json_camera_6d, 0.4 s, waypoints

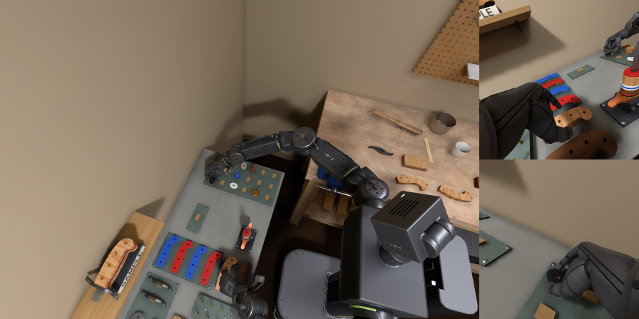R -132 98 1238, -14 81 57, -96 -26 13, 13, tips 13 21 104, 13 57 105, 5 37 53, -8 33 49, -18 34 44. L -27 425 957, 11 14 98, 93 34 -15, 24, tips 13 -14 104, 13 -64 106, 6 -36 62, -8 -34 55, -18 -33 50. Base. Camera 1122, -1 -51 -86
{"right": {"position": [-0.132, 0.098, 1.238], "rotation": [-0.248, 0.531, -0.810, -0.958, -0.256, 0.126], "gripper": 0.013, "thumb": [0.013, 0.021, 0.104], "index": [0.013, 0.057, 0.105], "middle": [0.005, 0.037, 0.053], "ring": [-0.008, 0.033, 0.049], "little": [-0.018, 0.034, 0.044]}, "left": {"position": [-0.027, 0.425, 0.957], "rotation": [0.353, -0.931, 0.091, 0.929, 0.338, -0.151], "gripper": 0.024, "thumb": [0.013, -0.014, 0.104], "index": [0.013, -0.064, 0.106], "middle": [0.006, -0.036, 0.062], "ring": [-0.008, -0.034, 0.055], "little": [-0.018, -0.033, 0.050]}, "base": [0.000, 0.000, 0.000]}

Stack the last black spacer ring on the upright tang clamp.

{"right": {"position": [-0.094, 0.120, 1.147], "rotation": [-0.255, 0.530, -0.809, -0.956, -0.262, 0.130], "gripper": 0.000, "thumb": [0.014, 0.035, 0.100], "index": [0.015, 0.043, 0.101], "middle": [0.005, 0.037, 0.053], "ring": [-0.008, 0.035, 0.047], "little": [-0.018, 0.035, 0.043]}, "left": {"position": [-0.026, 0.425, 0.957], "rotation": [0.353, -0.931, 0.092, 0.929, 0.338, -0.151], "gripper": 0.024, "thumb": [0.013, -0.014, 0.104], "index": [0.013, -0.065, 0.106], "middle": [0.006, -0.036, 0.062], "ring": [-0.008, -0.034, 0.055], "little": [-0.018, -0.033, 0.050]}, "base": [0.000, 0.000, 0.000]}
